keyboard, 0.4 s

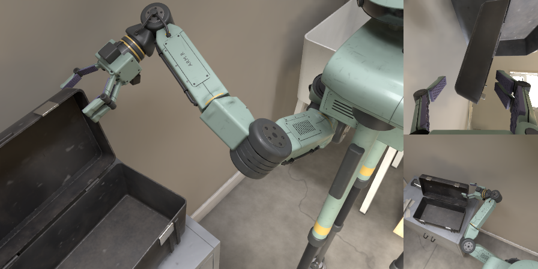R -271 525 604, -70 39 -60, 67 5 -74, 98. Camera 813, -1 72 69, 100 1 0

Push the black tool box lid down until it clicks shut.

> a3 r4 s20 i5 q8 j1
